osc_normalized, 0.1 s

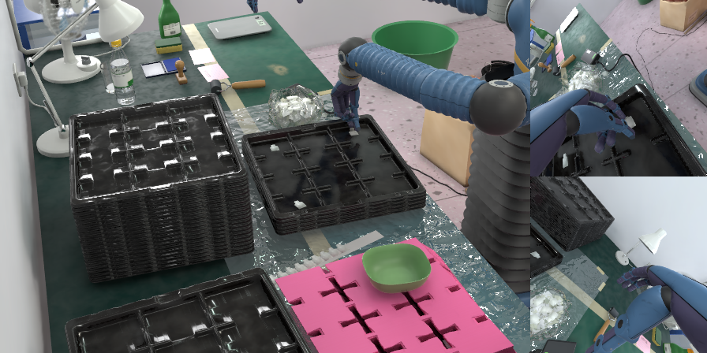R 751 -361 1123, 0 0 -100, 100 0 0, 116, tips 15 -27 139, 23 111 142, 6 111 142, -11 112 137. L 642 -44 858, -4 31 -95, -13 94 32, 0, tips 20 -34 144, 21 -72 141, 5 -24 101, -8 -21 90. Camera 1358 1658 1919, -21 -81 -55, -95 29 -6

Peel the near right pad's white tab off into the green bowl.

[0.000, 0.000, 0.000, 0.000, 0.000, 0.000, -1.00, 0.000, 0.000, 0.000, 0.000, 0.000, 0.000, 0.000, 0.000, 0.000, 0.000, 0.000, 0.000, 0.000, 0.000, 0.000, 0.000, 0.000, 0.000, 0.99, 0.000, 0.000, 0.000, 0.007, 0.002, -0.001, 0.000, 0.000, 0.000, 0.000, 0.000, 0.000]
